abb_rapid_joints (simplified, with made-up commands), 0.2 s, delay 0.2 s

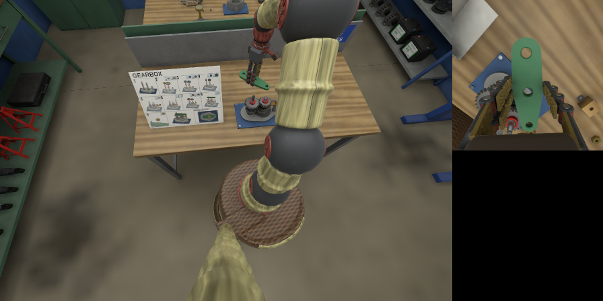R joints 29 11 26 90 0 52 -55, 536 -276 184, 1 -1 -100, 44 -90 1, 53. Torso joints 196. Camera 26 162 841, 31 -17 -93, -47 -88 0
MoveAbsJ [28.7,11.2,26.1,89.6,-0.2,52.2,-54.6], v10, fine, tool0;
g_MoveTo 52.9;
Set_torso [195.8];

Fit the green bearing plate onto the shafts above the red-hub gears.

MoveAbsJ [30.8,6.2,26.8,94.4,-0.3,52.0,-74.2], v150, fine, tool0;
g_MoveTo 43.6;
